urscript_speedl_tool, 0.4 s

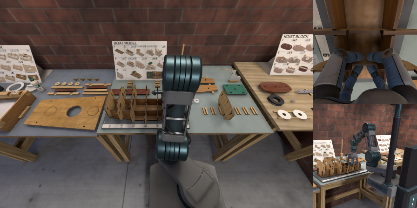R 83 650 494, 1 100 2, 71 -2 71, 21, tips 0 -20 156, 20 0 156, 0 20 156, -20 0 156. Base. Head 0 52. Camera 665, 0 78 62, 100 0 0

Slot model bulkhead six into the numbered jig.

speedl(in_tool([-0.032, 0.041, -0.132, 0.01, -0.01, 0.00]), a=5)
rq_move(217)
set_thumb([0.000, 0.010, -0.003])
set_index([-0.014, 0.000, -0.003])
set_middle([0.000, -0.014, -0.003])
set_ring([0.013, 0.000, -0.003])
set_base([0.000, 0.000, 0.000])
set_head([0.00, 0.00])
